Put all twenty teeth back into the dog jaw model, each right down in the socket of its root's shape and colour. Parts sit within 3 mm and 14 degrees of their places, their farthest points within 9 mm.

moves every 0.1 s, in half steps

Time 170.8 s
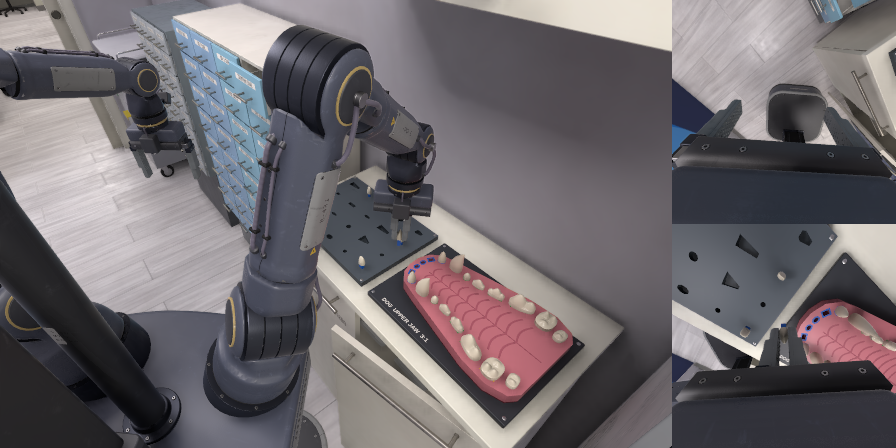C542 R527645394500600500597500474010e491538343 L396627436500600500599500489110e357541373

R530524436500532500500
R522528455500528500500e499502508
R510526476500516500500
R503522492500506500500
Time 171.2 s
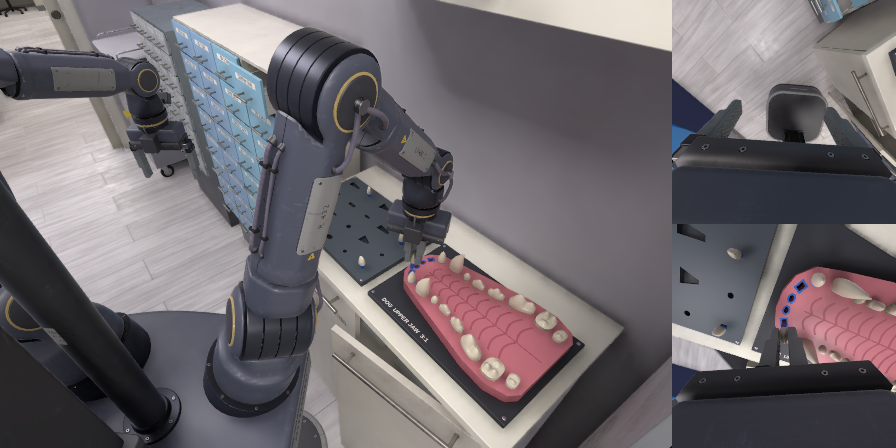C542 R531650384500600500590500456010e492538342 L396627436500600500599500489110e357541373

R501512498
hold
hold
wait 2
R498498499
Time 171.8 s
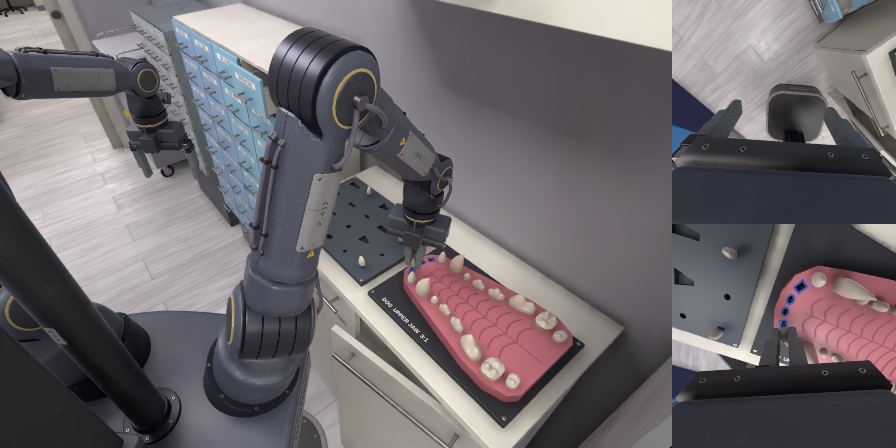C542 R532652384500600500590500456010e492538344 L396627436500600500599500489110e357541373

R497498501
hold
hold
hold
R499502497
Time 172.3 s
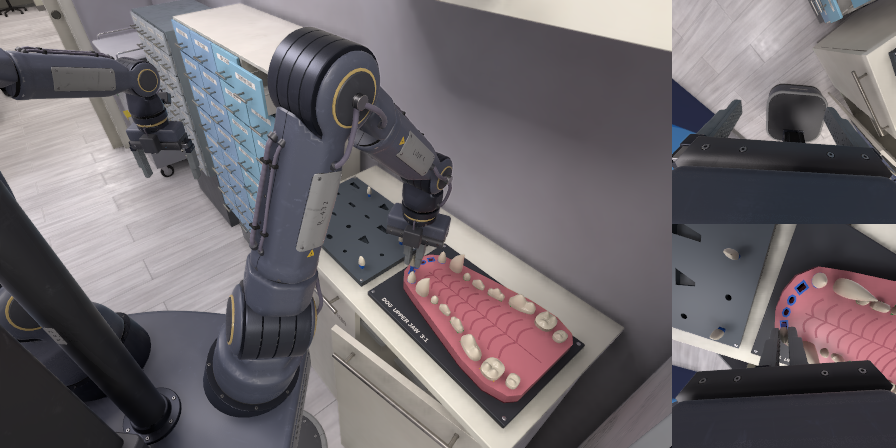C542 R531652384500600500590500456010e492538344 L396627436500600500599500489110e357541373

R499506497
R499508497
R499508497
R499510497
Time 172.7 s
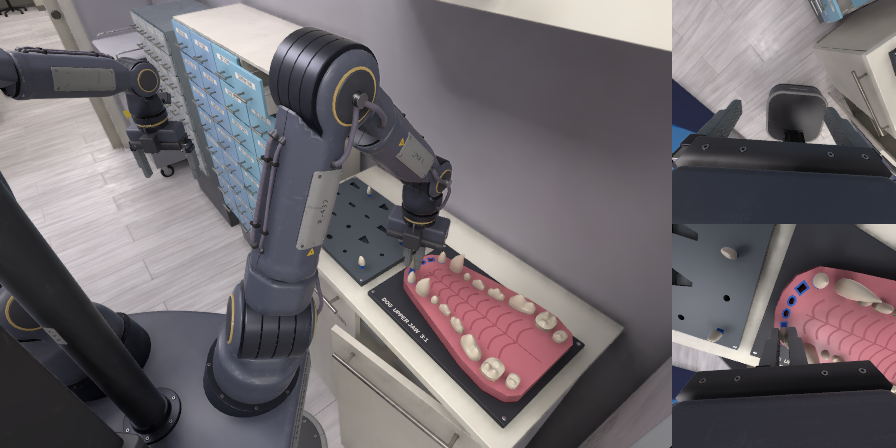C542 R531654384500600500590500456010e492539346 L396627436500600500599500489110e357541373

R499510497
R499510497
R499510497
R498510499
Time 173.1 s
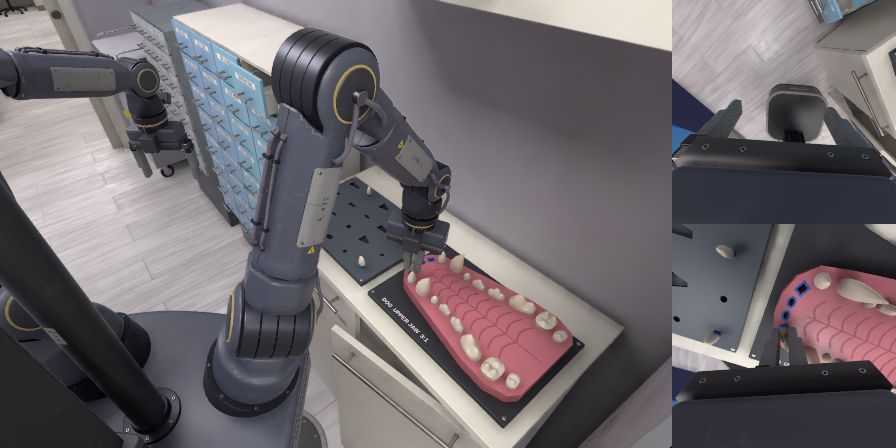C542 R531656384500600500590500456010e492539348 L396627436500600500599500489110e357541373

R498510499
R499510497
R499510497
R498510499
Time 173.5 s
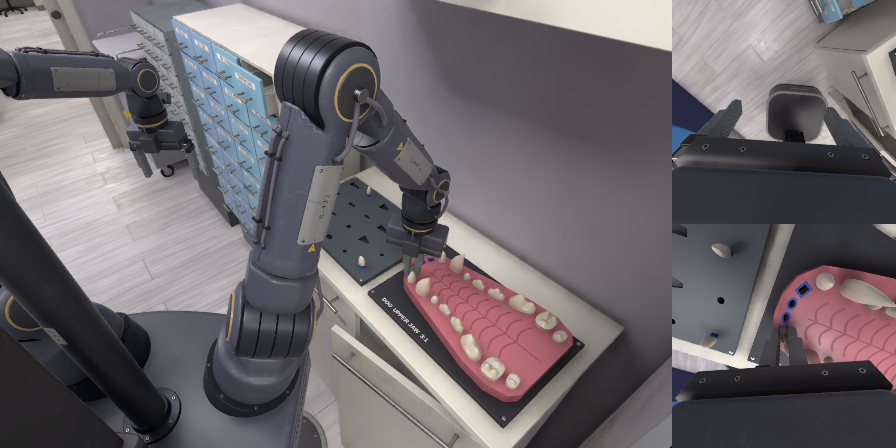C542 R531658384500600500590500456010e493540350 L396627436500600500599500489110e357541373

R498510499
R498512499
R498518499500500500500
hold
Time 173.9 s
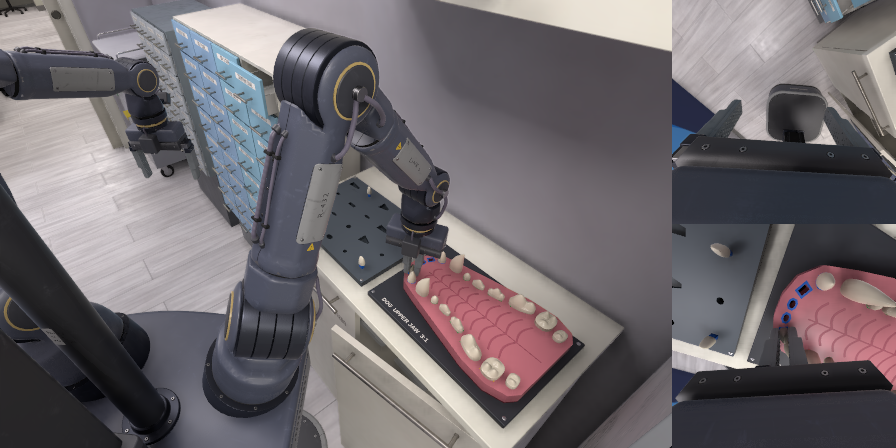C542 R531658384500600500590500456010e493540351 L395627436500600500599500489110e358541373

R501514498
R499508497500500500510
R499504497
R499502497
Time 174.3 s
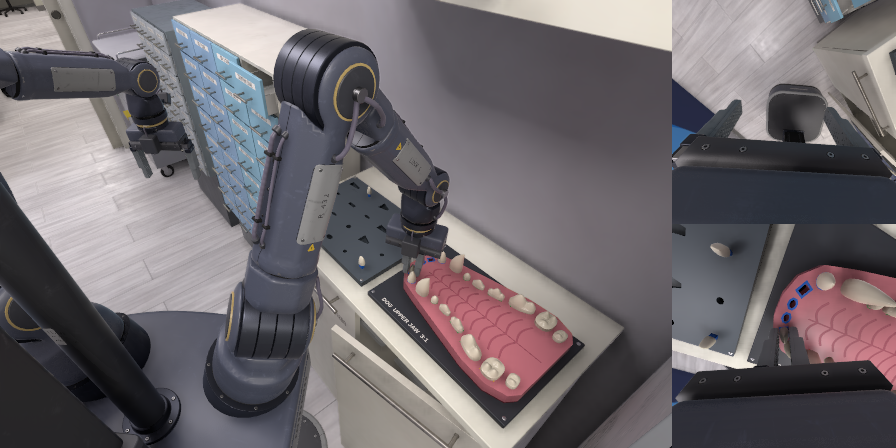C542 R531659384500600500590500456020e493540351 L396627436500600500599500489110e357541373

R501498498
hold
hold
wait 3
R498496499
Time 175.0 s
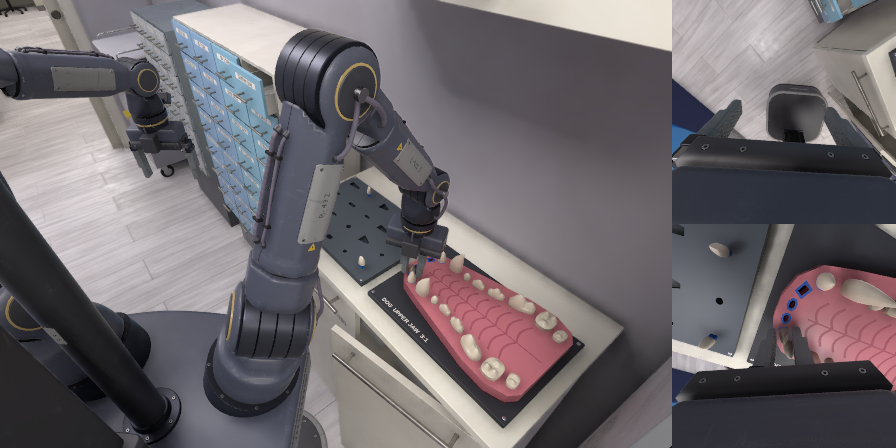C542 R531659384500600500590500456020e493540351 L396627436500600500599500489110e357541373

R498492499
R500490500
R501490498
R499488497
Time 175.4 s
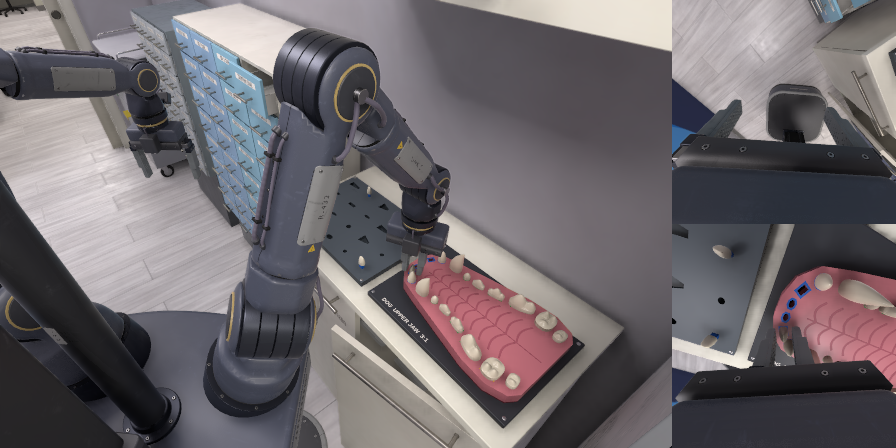C542 R532657384500600500590500456020e493540349 L396627436500600500599500489110e357541373

R497486497500502500500
R498484499500512500500
R498482499500524500500
R494480500500534500500
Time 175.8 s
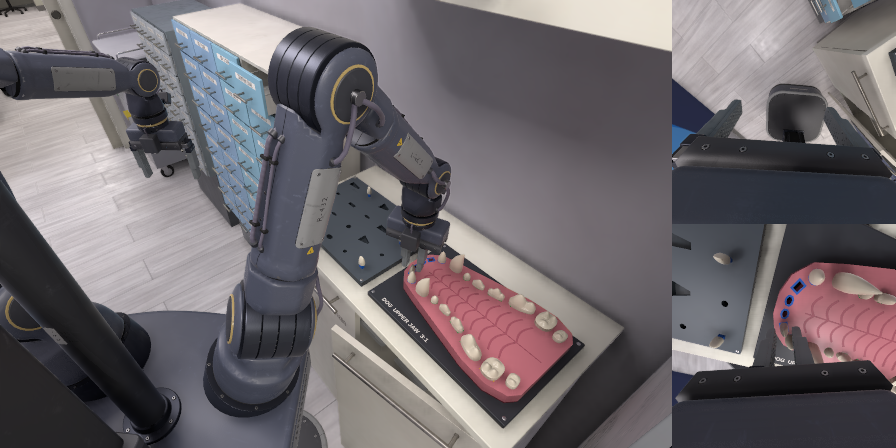C542 R531654384500600500584500446020e492539347 L396627436500600500599500489110e357541373

R491482501500538500500
R489482502500540500500
R489482502500540500500
R484482503500540500500
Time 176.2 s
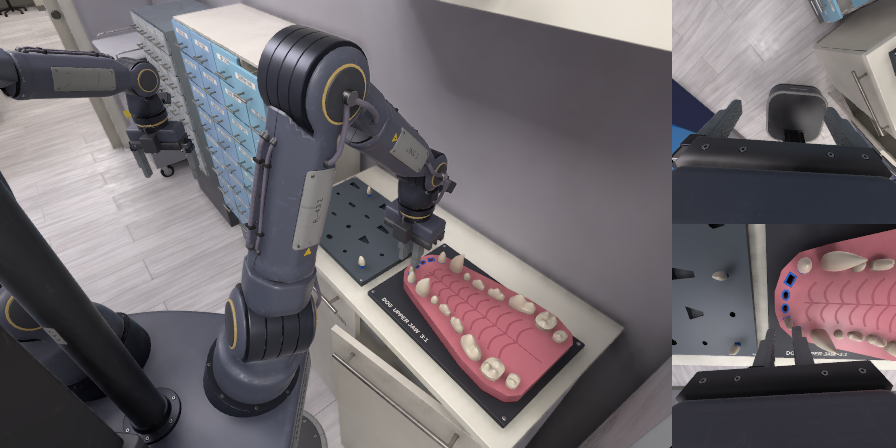C542 R529650385500600500565500424020e489538344 L396627436500600500599500489110e357541373

R482484504500540500500e481494500
R478486508500540500500
R476488509500540500506
R474490508500540500500
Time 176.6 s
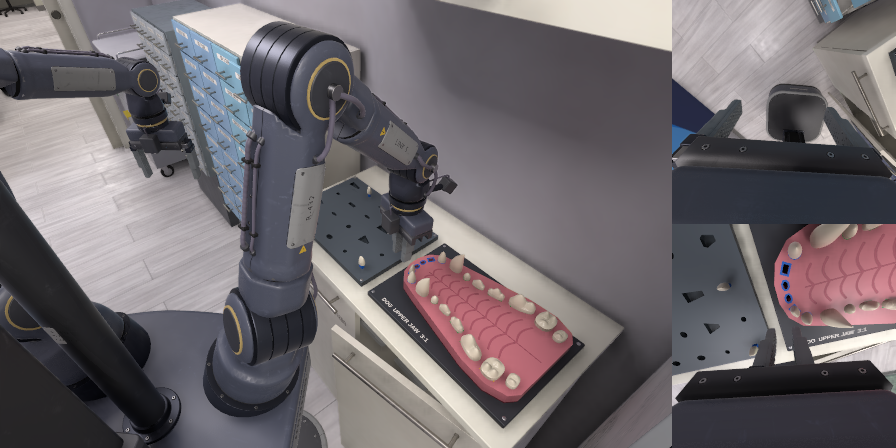C542 R525648387500600500541500409020e486536344 L396627436500600500599500489110e357541373

R472490507500540500500
R472492507500538500500
R472496509500538500500
R470498509500540500500
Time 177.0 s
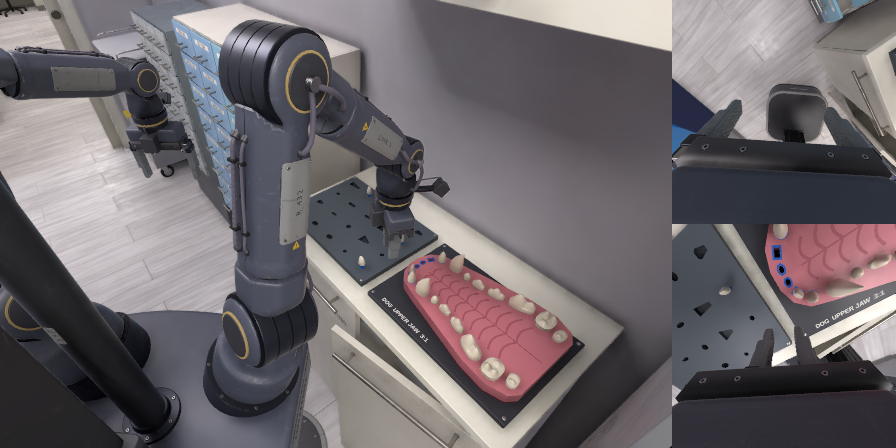C542 R519647389500600499513499401026e480536346 L396627436500600500599500489110e357541373

R470500509502540501500
R472502509502540501500
R472504509500540500500
R473504510500538500500
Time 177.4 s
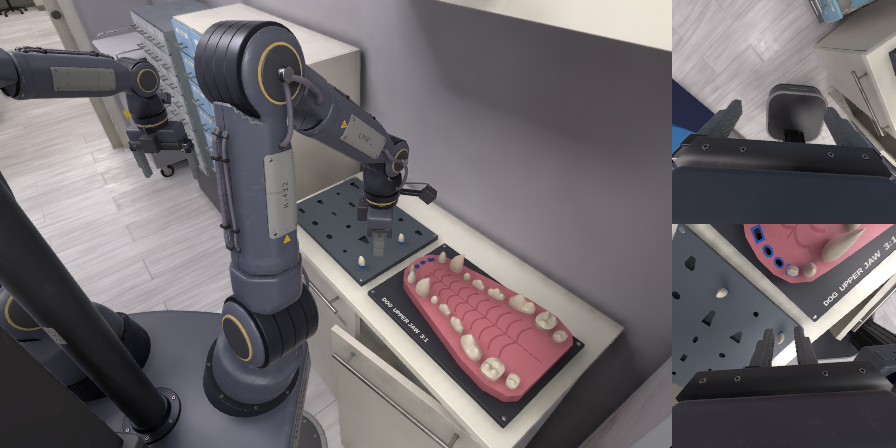C542 R513647391500600500485500401026e473536350 L396627436500600500599500489110e357541373

R474506508500538500500
R477510507500540500500
R479512506500538500500
R481512506500540500500
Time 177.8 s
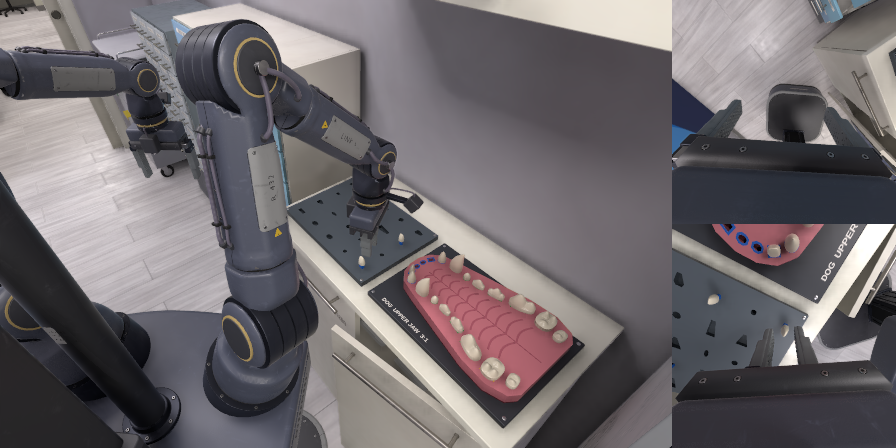C542 R509650393500600499458500409026e466537355 L396627436500600500599500489110e357541373

R482512504500540500500
R484514503502540501500
R489516502502540501500
R491516501500538500500
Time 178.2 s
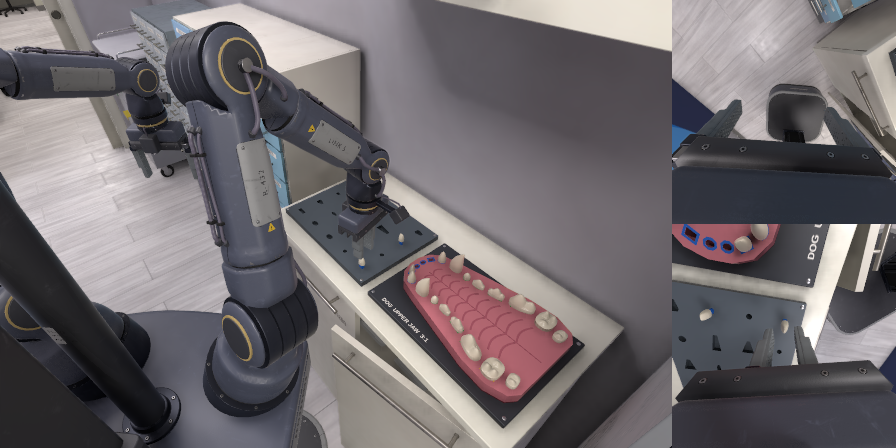C542 R506653394500600500433500426026e461540360 L396627436500600500599500489110e357541373

R493516502500538500500
R496516501500532500500
R498516499500522500500
R498514499500512500500
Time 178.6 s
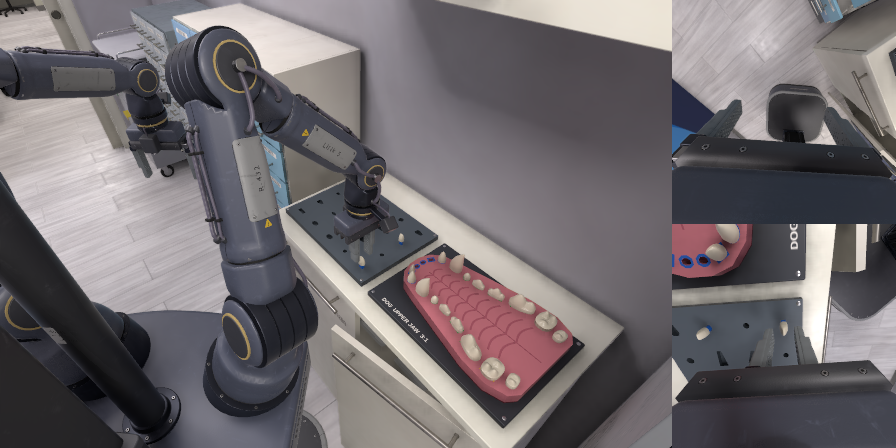C542 R505656394500600499419500441026e458542365 L396627436500600500599500489110e357541373

R499512497
R499512497
R499512497
R501510498
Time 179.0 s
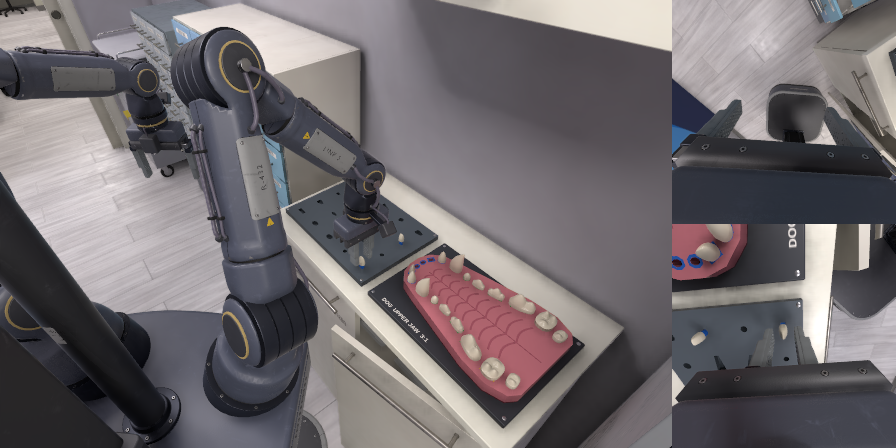C542 R505659394500600499419500441026e458543367 L396627436500600500599500489110e357541373

R501508498
R500506500
R498506499
R501504498
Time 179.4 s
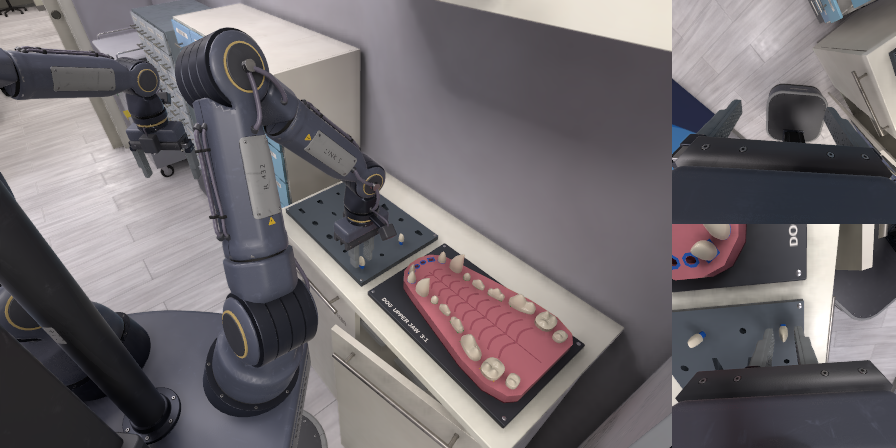C542 R505661394500600499419500441026e459544368 L396627436500600500599500489110e357541373

R501504498
R501502498
R499502497
hold
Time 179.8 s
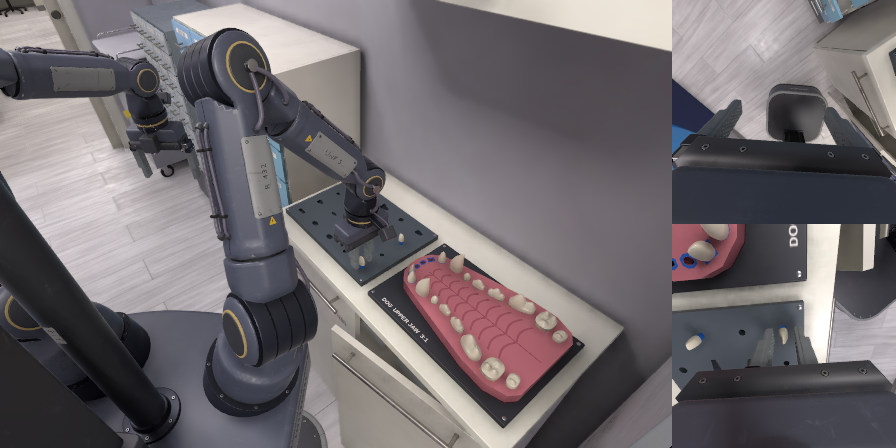C542 R505662394500600499419500441026e460544369 L396627436500600500599500489110e357541373

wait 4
R501500498
hold
hold
hold
R501498498
R501498498500500500474
hold
